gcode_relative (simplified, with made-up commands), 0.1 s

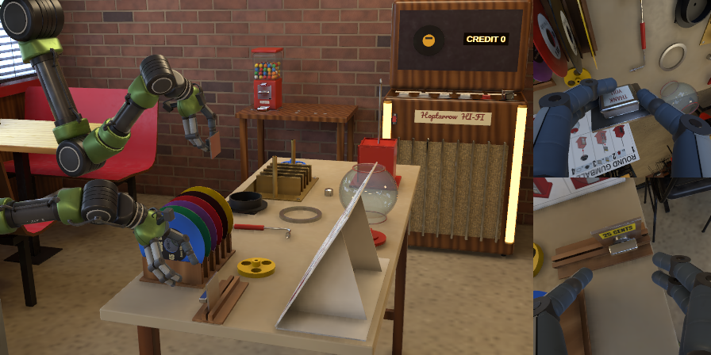R 595 -36 98, 63 2 -78, -11 -99 -11, 67, tips 0 -42 145, 12 41 147, -12 41 147. L 527 294 311, 26 27 -93, 16 94 31, 30, tips 0 25 145, 12 -14 144, -12 -32 147. Base. Camera 1174 -1216 690, -29 91 -28, 95 30 -2

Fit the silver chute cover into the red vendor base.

T1 G91 G1 X-0.6 Y0.2 Z0.7 A0.0 B0.0 C0.0 S66.9
T2 G91 G1 X-1.0 Y0.2 Z0.5 A0.0 B0.0 C0.0 S15.9
